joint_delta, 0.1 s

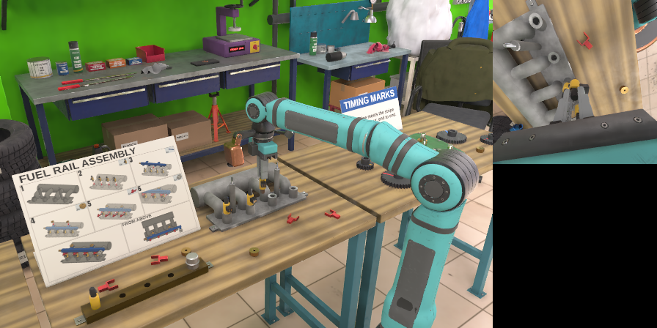R joints -9 -9 99 1 91 -68, 552 77 168, -1 1 -100, -97 23 1, 13. Base. Camera -399 882 816, 71 -55 -44, -62 -78 -2

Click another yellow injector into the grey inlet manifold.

R565516500496483250487 B500500500
